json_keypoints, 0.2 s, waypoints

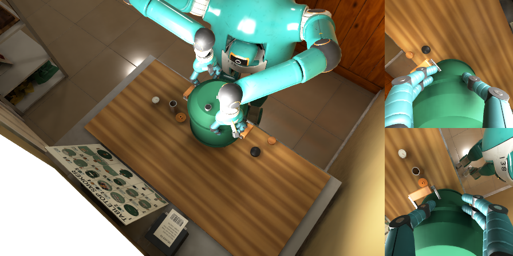R 330 -105 1108, -4 -1 -100, -75 66 2, 50, tips 0 -34 146, 12 33 146, -12 33 147. L 515 43 1109, 0 2 -100, 50 -87 -2, 51, tips 0 34 145, 12 -30 146, -12 -39 147. Base. Camera 959 131 2087, -38 -20 -90, -34 94 -6
{"right": {"points": [335.2, -103.1, 1227.5, 356.1, -127.9, 1106.7, 303.5, -81.5, 1108.5], "thumb": [0.0, -34.4, 145.8], "index": [11.5, 32.7, 146.3], "middle": [-11.5, 33.1, 146.6]}, "left": {"points": [515.1, 41.0, 1229.4, 532.9, 12.5, 1108.9, 497.3, 74.0, 1110.0], "thumb": [0.0, 34.0, 145.3], "index": [11.5, -29.7, 146.3], "middle": [-11.5, -38.7, 146.7]}, "base": [0.0, 0.0, 0.000]}

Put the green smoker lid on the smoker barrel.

{"right": {"points": [335.3, -104.4, 1219.0, 353.2, -122.9, 1098.4, 311.2, -85.3, 1099.6], "thumb": [0.0, -33.3, 144.7], "index": [11.5, 35.7, 146.3], "middle": [-11.5, 19.1, 142.6]}, "left": {"points": [513.4, 38.0, 1217.8, 526.8, 17.3, 1097.4, 499.6, 63.0, 1098.3], "thumb": [0.0, 31.5, 144.5], "index": [11.5, -30.5, 146.0], "middle": [-11.5, -31.8, 146.2]}, "base": [0.1, 0.1, 0.000]}
